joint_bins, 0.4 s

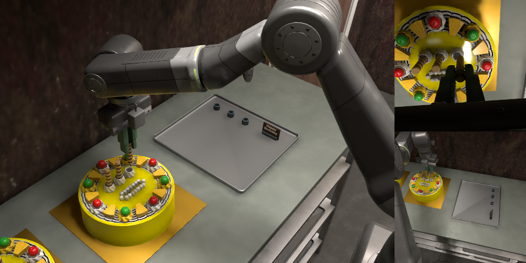R joints -13 51 56 0 73 21, 693 74 168, 0 0 -100, -14 -99 0, 12. Torso joints 438. Base. Camera 206 617 813, 38 -67 -64, -85 -52 3

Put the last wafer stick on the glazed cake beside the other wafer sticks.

126 129 129 128 127 130 27 128 128 128 128
